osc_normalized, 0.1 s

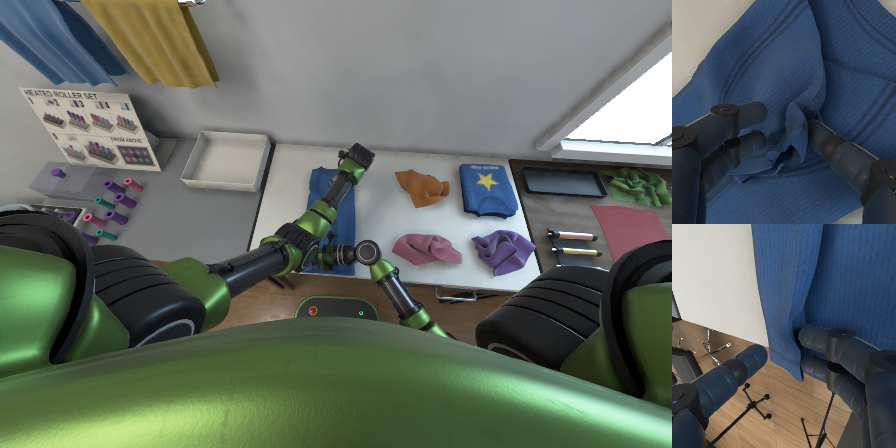R 285 103 822, 0 58 -81, 1 -81 -58, 23, tips 0 -21 146, 12 19 146, -12 19 147. L 614 24 825, -1 53 -85, 67 -63 -40, 24, tips 0 21 146, 12 -20 146, -12 -19 147. Base. Head 3 66. Camera 92 2 1600, 41 2 -91, 5 -100 0

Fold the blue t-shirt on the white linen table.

[0.000, -0.012, 0.026, -0.014, 0.000, 0.000, 0.64, 0.000, 0.000, 0.000, 0.000, 0.000, 0.000, 0.000, 0.000, 0.000, 0.000, -0.012, 0.024, -0.012, 0.000, 0.003, 0.63, 0.000, 0.000, 0.000, 0.000, 0.000, 0.000, 0.000, 0.000, 0.000, 0.000, 0.000, 0.000, 0.000, 0.000]
